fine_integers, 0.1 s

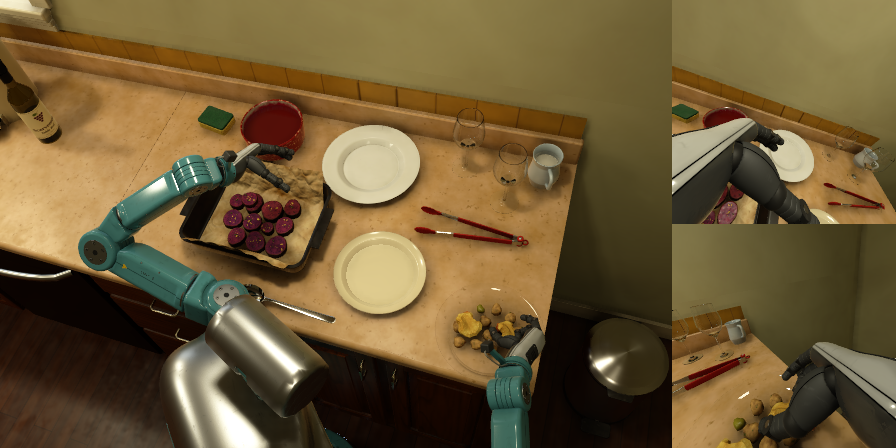R 633 -44 79, 7 77 -63, 100 -9 0, 39, tips 15 10 125, 15 84 125, 7 44 74. L 342 433 299, 71 -47 -53, -41 -88 23, 96, tips 15 12 123, 21 -106 124, 4 -106 125. Camera 192 -435 1421, 14 52 -84, 89 -43 -12
63256,-4380,7921,-17761,-16245,-8425,3937,1475,952,12463,1507,8425,12514,652,4354,7406,34168,43342,29891,24123,-3803,12378,9600,1513,1193,12311,2122,-10562,12426,409,-10615,12531

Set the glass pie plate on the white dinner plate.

63262,-4362,8763,-17753,-16247,-8421,3944,1491,919,12461,1511,8504,12514,650,4356,7418,34166,43347,29884,24123,-3802,12376,9600,1512,1192,12311,2122,-10561,12426,409,-10614,12531
